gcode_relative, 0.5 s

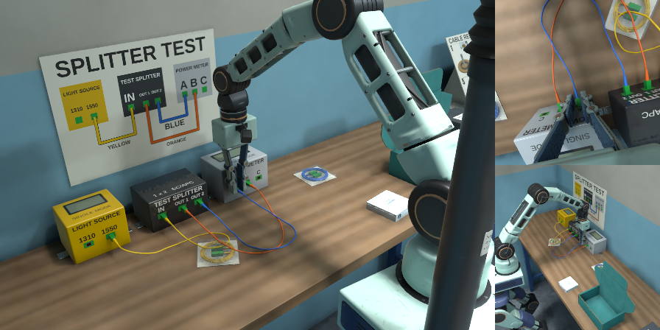R 571 110 57, 1 1 -100, -13 99 0, 16. Base. Camera -343 555 617, 79 -41 -45, -48 -88 -4

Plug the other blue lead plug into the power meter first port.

G91 G1 X-7.9 Y-1.4 Z12.0 A0.0 B0.0 C0.0 S28.2
